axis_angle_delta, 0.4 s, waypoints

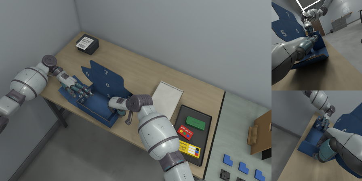R 666 0 59, 0 5 -100, 11 99 5, 10, tips 22 36 153, 23 79 154, 9 54 86. L 672 292 -5, -15 -44 -89, -5 90 -44, 35, tips 73 -128 92, 37 -179 118, 6 -188 128. Base. Camera 284 -232 987, 52 18 -84, 45 -89 8

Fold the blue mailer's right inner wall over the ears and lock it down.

right position: 0.0 -0.1 -2.0; rotation: -0.16 0.96 -0.24 0.4; gripper: 0.0; thumb: 0.0 0.9 -0.2; index: 0.1 -0.8 -0.2; middle: 0.0 0.0 0.1
left position: -0.1 0.0 -0.7; rotation: 0.94 0.33 -0.12 1.8; gripper: 3.1; thumb: -0.1 0.0 0.0; index: 0.2 0.6 0.6; middle: -0.1 0.1 0.1
base: 0.0 0.0 0.0
